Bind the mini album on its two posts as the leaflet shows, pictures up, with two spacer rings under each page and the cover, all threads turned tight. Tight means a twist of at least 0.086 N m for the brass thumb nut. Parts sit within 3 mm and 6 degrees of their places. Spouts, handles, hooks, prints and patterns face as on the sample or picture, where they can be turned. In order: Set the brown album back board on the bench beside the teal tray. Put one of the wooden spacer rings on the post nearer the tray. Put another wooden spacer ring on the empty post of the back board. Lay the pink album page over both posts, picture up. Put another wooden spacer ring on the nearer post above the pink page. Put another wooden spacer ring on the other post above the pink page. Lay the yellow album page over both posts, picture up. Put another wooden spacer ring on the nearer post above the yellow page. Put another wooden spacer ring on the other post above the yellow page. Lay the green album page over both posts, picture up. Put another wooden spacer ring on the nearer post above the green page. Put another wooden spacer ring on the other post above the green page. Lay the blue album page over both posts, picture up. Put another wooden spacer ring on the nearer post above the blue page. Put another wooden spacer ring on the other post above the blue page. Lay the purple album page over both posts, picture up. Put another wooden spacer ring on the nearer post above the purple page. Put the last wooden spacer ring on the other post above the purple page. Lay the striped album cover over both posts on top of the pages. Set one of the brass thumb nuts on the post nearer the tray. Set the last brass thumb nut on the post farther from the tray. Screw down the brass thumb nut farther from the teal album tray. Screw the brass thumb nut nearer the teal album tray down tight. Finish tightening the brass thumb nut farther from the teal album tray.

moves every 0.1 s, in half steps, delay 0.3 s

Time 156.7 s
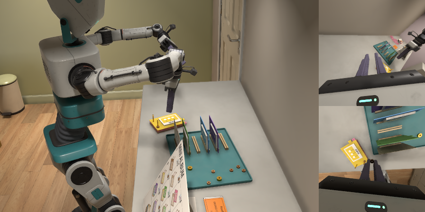C529 R498704599485599502479499402014e494620526 L521682687549546426457439434022e414652724

R455540563e509512570
R467542547
R482536530
R491526513
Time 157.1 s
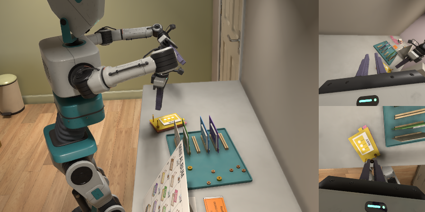C529 R485711617486599502480499402014e498620544 L521682687549546426457439434022e414652724

R497514503
hold
hold
hold
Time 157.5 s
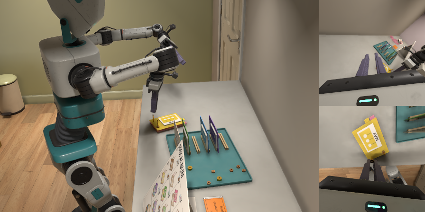C529 R480719624486599503479500402014e499623553 L521682687549546426457439434022e414652724

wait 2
R496500501
R492502502
R492504502
R492506500
R494508500
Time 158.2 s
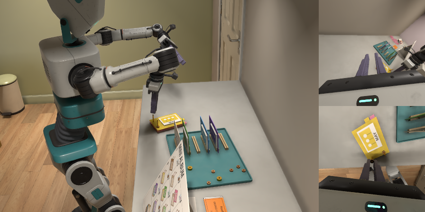C529 R480719624486599503479500402014e499624553 L521682687549546426457439434022e414652724

R496508499
R496510501
R498510501
R500510500
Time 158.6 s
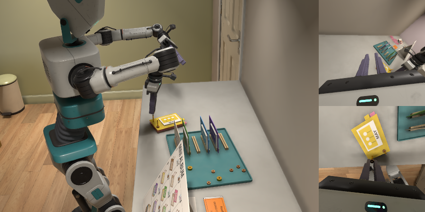C529 R478720624486599503479500402014e499624554 L521682687549546426457439434022e414652724

R500510500
R500510500
R500508500
R500506500
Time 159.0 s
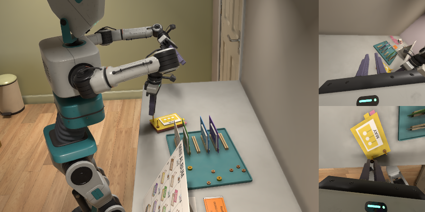C529 R478723624486599503480500402014e499625555 L521682687549546426457439434022e414652724

hold
hold
hold
R500504500
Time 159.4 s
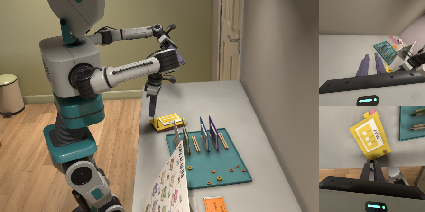C529 R478724624486599503479500402014e499626555 L521682687549546426457439434022e414652724

R500512500
R500522500
R502534499
R500540500
R501526502 L501500498
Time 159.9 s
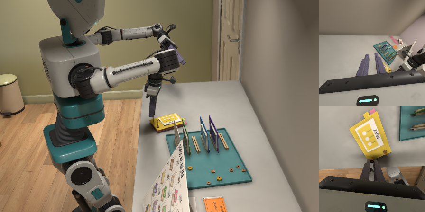C529 R478725624486599503479500402014e499626555 L521682687549546426457439434022e414652724

R500516500 L498498484501502498500
R500510500500500500510 L499502467501504498500
R500506500 L500508442503508495500
R500500500 L502510420507514490500
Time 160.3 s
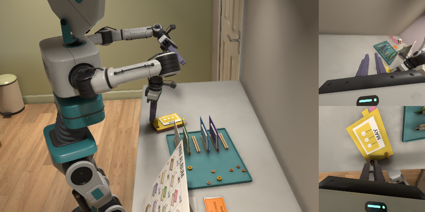C529 R478732625485599503480500402014e500630557 L521682687549546426457438434022e414652724

R500486500e498488501 L502510404509518487500
R500468500500500500540e496476495 L500512396510520485500
R500448500500500500540e495468489 L497512393510522483500
R498434499500500500540 L497512395509524481500
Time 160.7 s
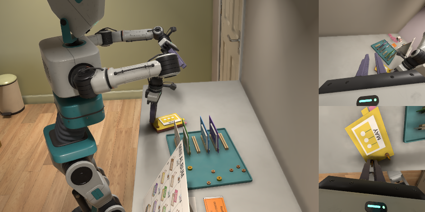C529 R478733625485599503480500402014e500631557 L521684675546546424450443435022e415654723

R484432496500500500540 L497514393509524481500
R466438491500500500540 L497514393509524481500
R441444483500500500524 L495516393509526479500
R423452476 L493516396509526479500
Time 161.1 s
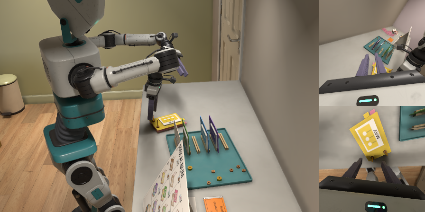C529 R477722625486599503480500402084e499625555 L521686652539546421433455441022e421656718

R424464474e486464496 L491516396509524479500
R435474477e489472499 L491518394506524477500
R453482482e494482500 L489522395504526478500
R472490489e496488501 L489524397506526477500
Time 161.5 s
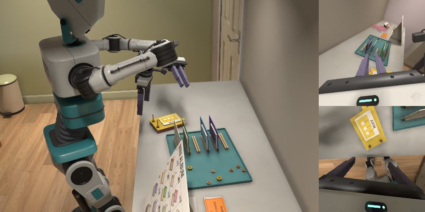C529 R466710621486599503479500402128e497617552 L520690628530546417417471453022e429659709

R486496496 L488526399506524477500
L487530402504524478500
L487534416503520480500
R500500500 L490534434502516485500
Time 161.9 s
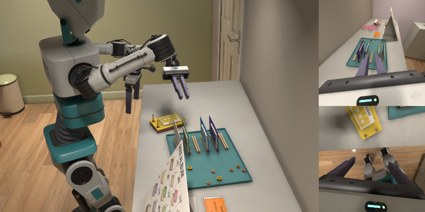C529 R455706617486599503479500402128e495611552 L518694605522546414405488470022e436663697

L493530460502510491500
L496524480501504496500
L498514494499502498500
hold
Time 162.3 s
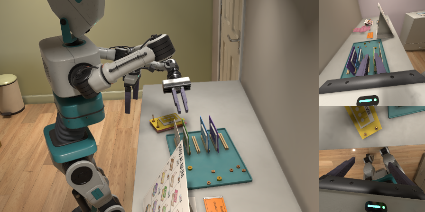C529 R454705617486599503479500402128e495611552 L515701586514546412401503485022e441668684

L500500500
hold
hold
L504504501499500504500
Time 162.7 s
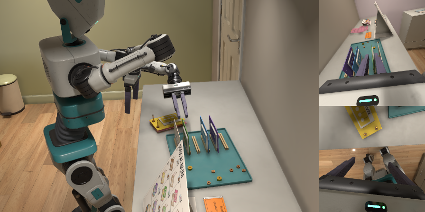C529 R454705617486599503480500402128e495611552 L514705584513545412401505488022e441670681

L506510500500500506500
L504526499500500506500
L502538499499500504500
L500540500
L500536500
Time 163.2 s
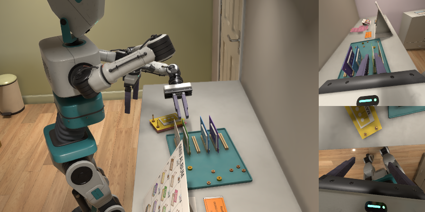C529 R454705617486599503479500402128e495611552 L515706584512545412401502488022e441670680

L500528500
L500520500
L501510502
hold
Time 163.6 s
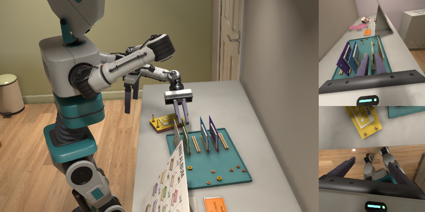C529 R454705617486599503479500402128e495611552 L515715584511545411401500488022e441673676

hold
L502500499500500500478
hold
hold
hold
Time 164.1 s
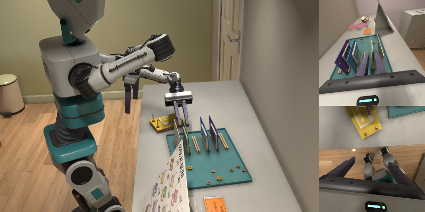C529 R454705617486599503479500402128e495611552 L515717584511545411401500488022e441674675

hold
hold
hold
hold
hold
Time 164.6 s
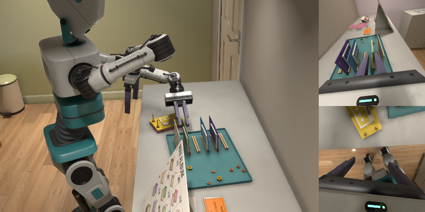C529 R454705617486599503479500402128e495611552 L515717584511545411401500488019e441674675

L498500501
L498492501
L498478501
L500456500
L499434498
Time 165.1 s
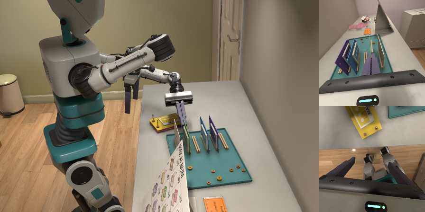C529 R454705617486599503479500402128e495611552 L516717584511545411401500488001e441674675

L500416500
L500404500
L500408500e510446522
L500422500e507452517
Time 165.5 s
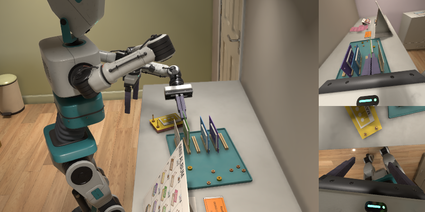C529 R454705617486599503479500402128e495611552 L515705583511545411401500488001e442670678

L503440510499496502500e504468515
L506454521494492508500
L511466538489486512500
L514474556486480516500
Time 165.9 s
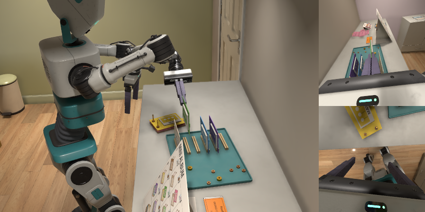C529 R454705617486599503480500402128e495612552 L516687584511545412401500487001e444660683

L512482565483478519500
L508486566481478520500
L505492567481478520500
L503494568481478520500
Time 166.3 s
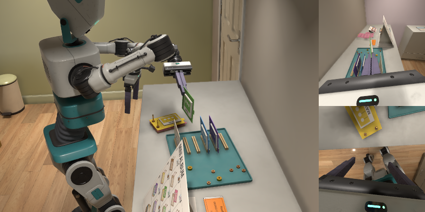C529 R454705617486599503479500402128e495612552 L518680594518540410404488475001e441658690

L500496566479480521500
L498498565479480521500
L495500564479482521500
L491500565477482521500
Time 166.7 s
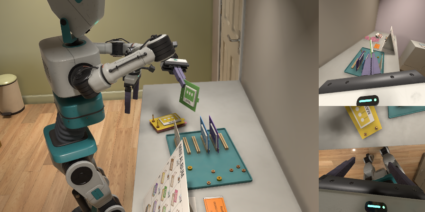C529 R454705617486599503479500402128e495612552 L519678609528530409412470463001e434662702

L489502565475482522500
L487504564474484520500
R502492501 L485506563476484519500
R508478506499502498500 L482506561474486520500
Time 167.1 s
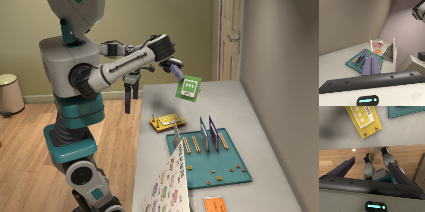C529 R454705617486599503479500402128e495612552 L518678623538519410425449458001e424668711

R525462514502504491500 L478508562472486520500
R547448526504508484500 L476512563474486518500
R567440537506512477500 L474514561474488518500
R580440546509514473500e476458505 L471516560472490518500
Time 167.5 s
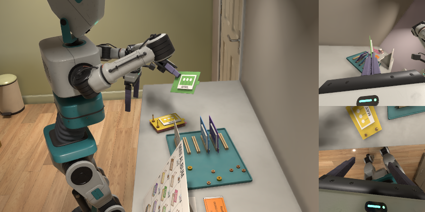C529 R456702618487599503479500402128e495611551 L514679637546509412439431461001e412674718

R589444552510514470500e476458511 L470520554473490516500
R594448554510516470500e478466517 L470524548477492515500
R595454556512516470500e481474522 L476526534482494511500
R595460558514516469500e484480525 L487526518489498505500
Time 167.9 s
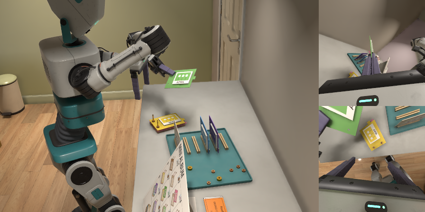C529 R471689626505599509471511405128e491603551 L508682651554498416454416472001e399680722

R592472555513514471500e489486528 L494518508494500502500
R583486549512512476500e494496529
R560500537510508483500e499502525 L500502500
R537512521506504490500
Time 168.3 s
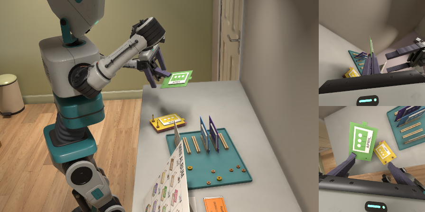C529 R492680639529594516463526411128e487597556 L503688657558492419460410480001e391684722

R519516509
hold
R501502502
hold
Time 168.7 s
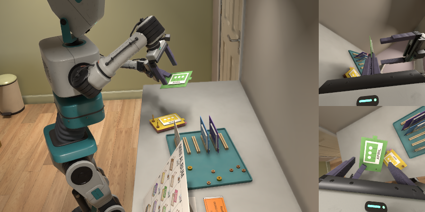C529 R504680646539590519462535414128e486597561 L503688657558492419460410481001e390685722

hold
R504514501
R511526503
R514532506
R512530507
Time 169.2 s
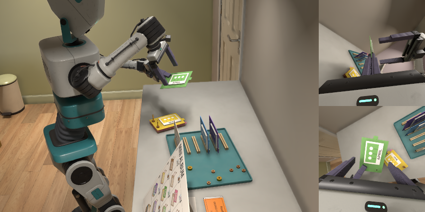C529 R504681646539590519462535414128e486598562 L503688657557492419460410481001e390685722

R510526506
R509520504
R507512502
hold
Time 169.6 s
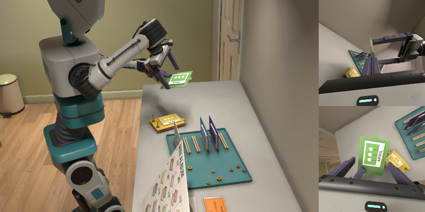C529 R507687647539590519462535414128e488601564 L503688657557492419460410481001e390685722

hold
R498498501501500502478
hold
R500500500500500500500
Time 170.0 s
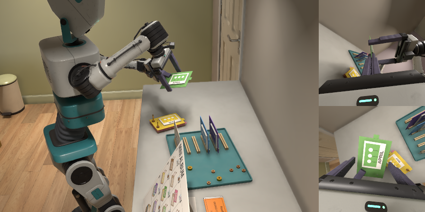C529 R508690648539590519462535414128e489603565 L503688657557492419460410481001e390685722

hold
hold
R500500500
hold
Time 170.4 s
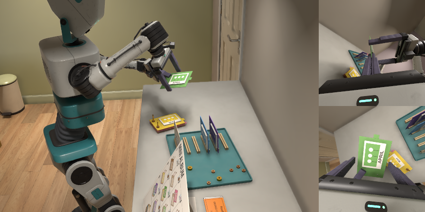C529 R508690648539590520462535414120e489603564 L503688657557492419460410481001e390685722

hold
L500500500500500500521
hold
hold
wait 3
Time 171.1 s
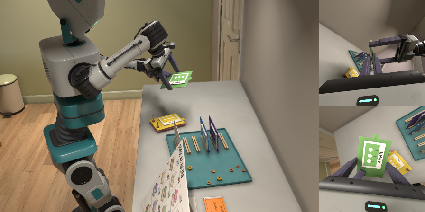C529 R508690648539590519462535414109e489603564 L503688657558492419460410481020e390685722

L495500505
L487502518
R498500492 L475504536
R492502479 L464504550
R486504458 L467502553e470482519
R480508437 L481500549502500499500
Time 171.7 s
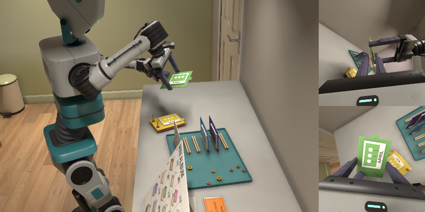C529 R508690648539590520462535414109e489603564 L502689659558492419460410481022e389684722

R475512428e498486440 L503492553505502496500
R476512430496496501500e495490447 L521484567509504493500
R478516446493490504500e499498461 L536474577514506492500
R482522466486482508500e504508478 L550464581520506488500
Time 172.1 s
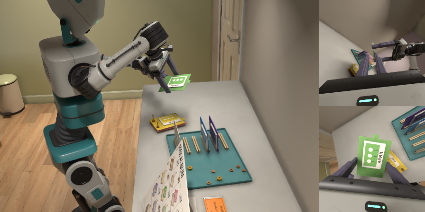C529 R505691639539590520462535414109e489602557 L496689670558493419460410480022e383681726

R486526479482474509500e507514496 L556456567525508485500
R488528489482470509500 L558450544526510482500
R490528493484470509500 L553446510528510480500
R492528494484470511500 L542448473529512479500
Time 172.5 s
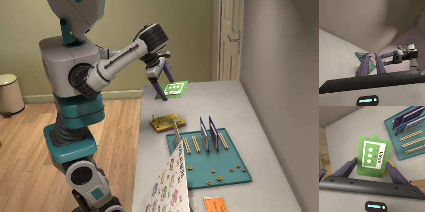C529 R500694627535592518468530410109e489601548 L503683686554497416453416473022e394676726

R493528496484470511500 L529452442528512480500
R495528495485470513500 L518458416524512483500
R495530497487468512500 L507466400520510484500
R497530497489468512500 L499474394517508485500
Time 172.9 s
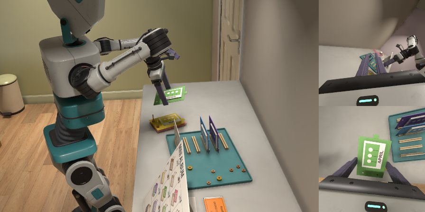C529 R498701625525596512489516402109e492605549 L514672689547508412439431462022e412665722

R499532498489468512500 L492484400513508488500
R499536498489468513500 L490492413510508491500
R499538498491470513500 L492500434507504494500
R502536499493474510500e509524516 L494506456503502497500
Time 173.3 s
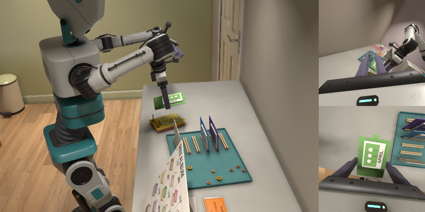C529 R497707624513599507511505401109e495611551 L516664668541517410427446457022e414662721

R502532499496482507500 L496506478
R502528499497488505500 L500504492
R502520499499494502500
hold
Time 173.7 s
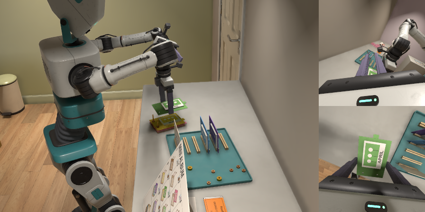C529 R497715624502600501533500406109e497618554 L514664653538520410423453457022e415662721

R500502500
hold
hold
R488504495
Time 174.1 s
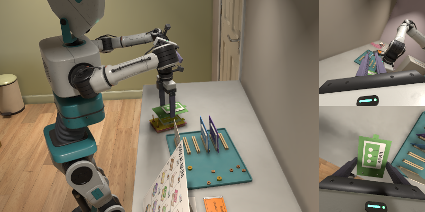C529 R497720624500600500538500408109e498621555 L514664652538520410423452457022e415663721

R476508490
R479512491
R486516496
R493518498
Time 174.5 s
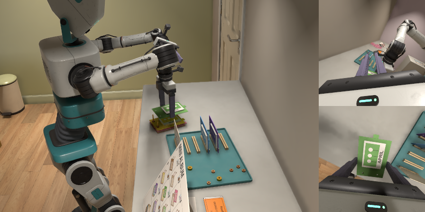C529 R496720623500600500538500408109e498621555 L514664652538520410423452457022e415663721

R500516500
R500514500
R500514500
R500508500
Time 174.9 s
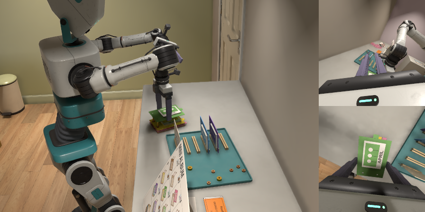C529 R493724622500600500538500408109e499622555 L514664652538520410423452457022e415663721

hold
hold
R500504500
R500510500
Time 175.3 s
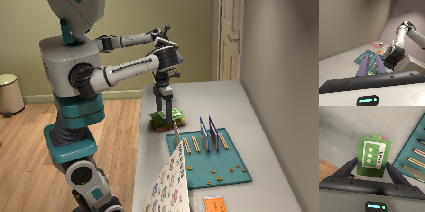C529 R493726622500600500538500408109e499624556 L514664652538520410423452457022e415663721

R500518500
R500522500
R500522500
R500520500
